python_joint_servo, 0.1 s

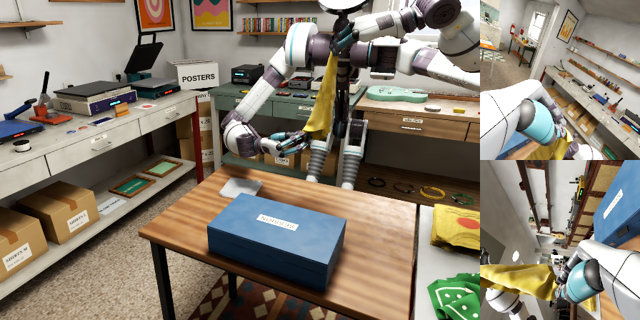R joints 44 36 -34 106 138 -38 26, 616 5 1059, -36 84 41, 86 47 -19, 0, tips 16 50 154, 26 63 155, 5 65 155. L joints 98 55 -47 107 119 -62 41, 635 96 1352, -41 -74 -54, -87 49 -1, 0, tips 20 -51 153, 28 -68 155, 6 -66 153. Torso joints 475. Base. Camera 1655 294 1456, -80 -42 -42, -45 89 -2
right.servo_j([0.763, 0.632, -0.597, 1.853, 2.403, -0.663, 0.454])
right.gripper.move(0.000)
right.move_thumb(0.016, 0.050, 0.154)
right.move_index(0.026, 0.063, 0.155)
right.move_middle(0.005, 0.065, 0.155)
left.servo_j([1.715, 0.955, -0.829, 1.866, 2.079, -1.090, 0.709])
left.gripper.move(0.000)
left.move_thumb(0.020, -0.051, 0.153)
left.move_index(0.028, -0.068, 0.155)
left.move_middle(0.006, -0.066, 0.153)
torso.move(0.475)
base.move(0.000, 0.000, 0.000)

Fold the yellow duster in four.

right.servo_j([0.838, 0.656, -0.607, 1.832, 2.363, -0.746, 0.437])
right.move_thumb(0.024, 0.077, 0.144)
right.move_index(0.029, 0.046, 0.149)
right.move_middle(0.007, 0.056, 0.151)
left.servo_j([1.683, 0.973, -0.813, 1.844, 2.102, -1.137, 0.596])
left.move_thumb(0.024, -0.076, 0.142)
left.move_index(0.029, -0.047, 0.147)
left.move_middle(0.007, -0.061, 0.150)
